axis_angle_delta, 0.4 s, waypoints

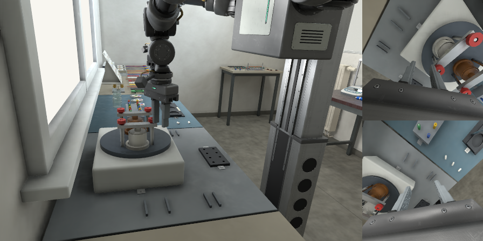R 417 -260 248, 0 0 -100, -62 -78 0, 60. L 455 101 194, 0 0 -100, 50 -87 0, 36. Base. Camera 555 829 454, -21 -92 -33, -98 21 4

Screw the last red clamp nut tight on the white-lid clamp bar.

right position: 0.2 -0.1 -0.1; rotation: 0.20 0.98 0.02 0.1
left position: 3.5 -1.3 0.0; rotation: 0.12 -0.22 0.97 0.7
base: 0.0 0.0 0.0
